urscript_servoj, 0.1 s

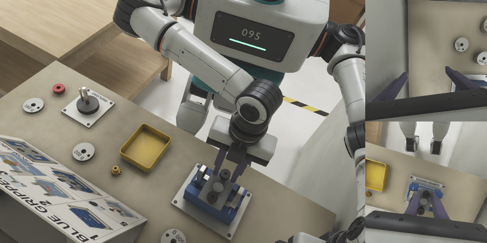R joints 112 1 -102 75 -65 84 74, 453 54 98, 0 1 -100, 5 100 1, 33. L joints 85 15 -46 42 53 -113 17, 626 241 99, 0 0 -100, 0 -100 0, 128. Torso joints 239. Camera 811 6 702, -60 -13 -79, -34 93 10
servoj([1.9556, 0.0089, -1.7881, 1.3130, -1.1400, 1.4713, 1.2891]) # right
rq_move(188) # right
servoj([1.4841, 0.2666, -0.8052, 0.7365, 0.9237, -1.9734, 0.3003]) # left
rq_move(0) # left
set_torso([0.239])

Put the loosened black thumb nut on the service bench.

servoj([1.9553, 0.0088, -1.7881, 1.3126, -1.1402, 1.4717, 1.2877]) # right
rq_move(254) # right
